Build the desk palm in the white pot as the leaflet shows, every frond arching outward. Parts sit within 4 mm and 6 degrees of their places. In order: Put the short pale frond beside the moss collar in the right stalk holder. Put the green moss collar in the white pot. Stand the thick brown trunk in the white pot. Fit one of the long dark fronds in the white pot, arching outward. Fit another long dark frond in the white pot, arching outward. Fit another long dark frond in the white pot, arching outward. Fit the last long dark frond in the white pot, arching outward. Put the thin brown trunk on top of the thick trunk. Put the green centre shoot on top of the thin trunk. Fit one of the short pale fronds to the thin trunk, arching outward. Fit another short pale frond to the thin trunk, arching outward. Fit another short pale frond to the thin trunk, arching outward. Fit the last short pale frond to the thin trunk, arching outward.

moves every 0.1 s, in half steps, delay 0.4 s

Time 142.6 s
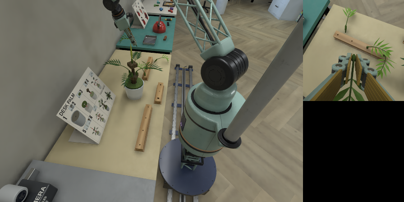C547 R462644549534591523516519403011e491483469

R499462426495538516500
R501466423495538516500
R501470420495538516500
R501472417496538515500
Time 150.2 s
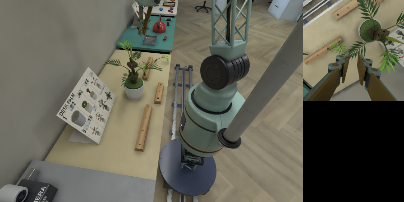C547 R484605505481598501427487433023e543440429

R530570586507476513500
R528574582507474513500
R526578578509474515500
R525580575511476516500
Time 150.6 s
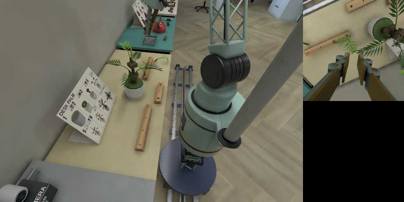C547 R492615525473596497440481422023e545447449

R525582572512478517500
R528584569512478517500
R528588569515480517500
R526590568515482517500
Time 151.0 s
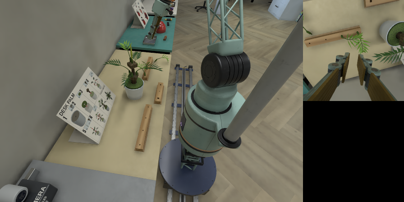C547 R498630541464593494459479411023e548459471

R527590564516482515500
R525590562516484515500
R526592561517486513500
R528592559517488513500
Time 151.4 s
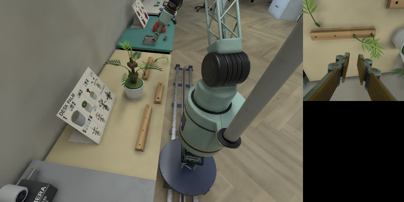C547 R504647556455589494476481405023e553474491

R528594559519490512500
R527590554517494511500
R525586550514496508500
R524578544512498504500
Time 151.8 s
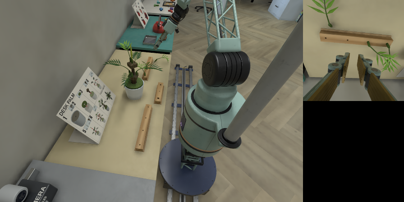C547 R510665569447585496490489401023e560491508

R522570540509502502500
R517560531
R515552527503506500500
R513542520
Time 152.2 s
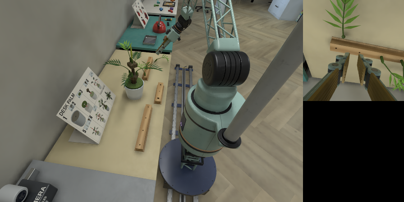C547 R516683580441581499497497400023e567510521

R511534516503504500500
R505518509
hold
hold
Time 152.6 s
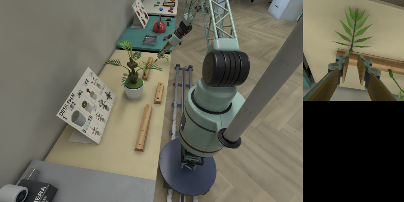C547 R520695586440580502496499400023e571522528

hold
R490518500
R480532500500500497500
R472542501
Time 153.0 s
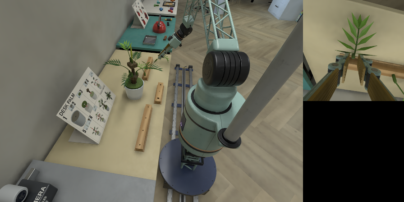C547 R521698588440580503495500400023e572526530

R473536502
R480530503
R484522501
R490510500
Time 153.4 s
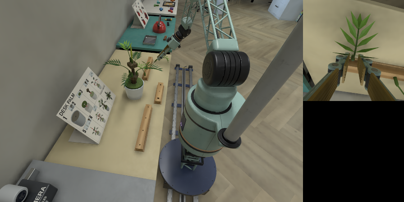C547 R518702588441581503495500400023e570529531

R496506499
hold
hold
hold
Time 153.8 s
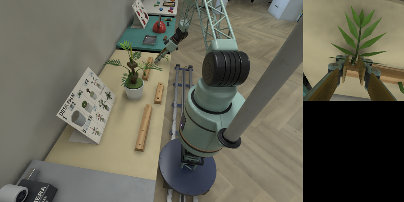C547 R514708589441581503495500400023e567534533

R500500500500500500477
hold
hold
hold
hold
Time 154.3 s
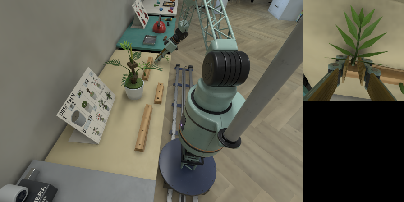C547 R514708588441581503495500400023e566534533

R500494500
R500488500
R500478500
R500472500
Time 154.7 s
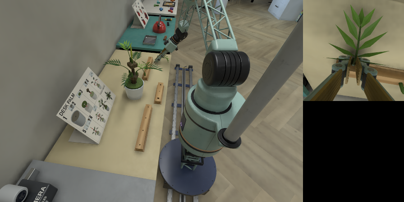C547 R514708588441581503495500400011e566534533

R500464500
R500464500
R500476500
R499490502
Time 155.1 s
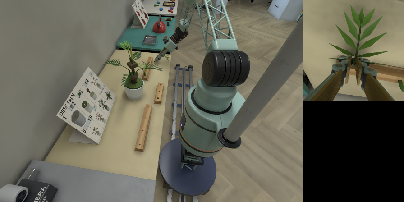C547 R514705588441581503494500400011e566532532

R499500502
hold
R501496498
R499482494
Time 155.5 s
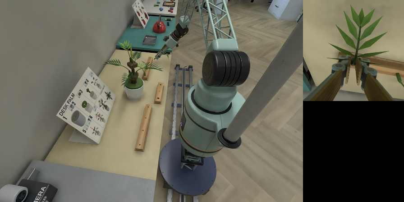C547 R514699588442581503495500400011e566527530

R497464488
R494446478
R491434473498502499500
R490422464495504496500
